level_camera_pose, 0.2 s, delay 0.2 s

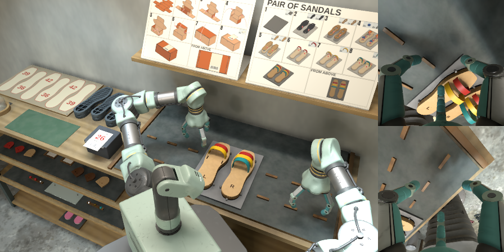R 388 958 711, 0 100 0, -30 0 -95, 93, tips 0 -55 147, 48 28 147, -47 27 147. L 22 992 1086, 8 99 7, 65 -10 75, 88, tips 0 52 147, 45 -26 147, -45 -26 147. Base. Camera 1076, -1 65 76, 100 2 0
R597740428500600500470500405093t500500500i500500500m500500500 L505748521508599507565490575088t500500500i500500500m500500500 B500500500

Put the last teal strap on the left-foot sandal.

R597740428500600500470500405094 L496756550510599510516488598089m499500500
